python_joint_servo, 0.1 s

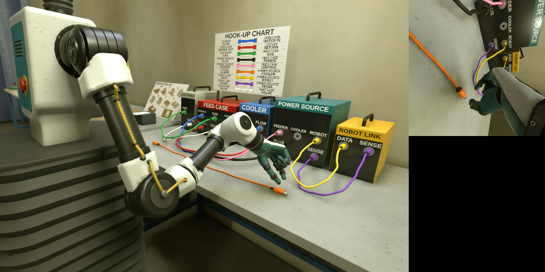R joints 3 25 112 -9 -73 -7, 453 -438 54, 3 -60 -80, 100 4 0, 13, tips 15 27 124, 15 67 125, 6 44 74, -10 40 66, -21 39 60. Torso joints 319. Base. Camera -200 -722 377, 70 66 -28, 69 -72 3
arm.servo_j([0.057, 0.433, 1.961, -0.151, -1.282, -0.116])
arm.gripper.move(0.013)
arm.move_thumb(0.015, 0.027, 0.124)
arm.move_index(0.015, 0.067, 0.125)
arm.move_middle(0.006, 0.044, 0.074)
arm.move_ring(-0.010, 0.040, 0.066)
arm.move_little(-0.021, 0.039, 0.060)
torso.move(0.319)
base.move(0.000, 0.000, 0.000)

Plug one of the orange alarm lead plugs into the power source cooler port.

arm.servo_j([0.056, 0.269, 1.869, -0.438, -1.181, -0.177])
arm.move_middle(0.006, 0.043, 0.074)
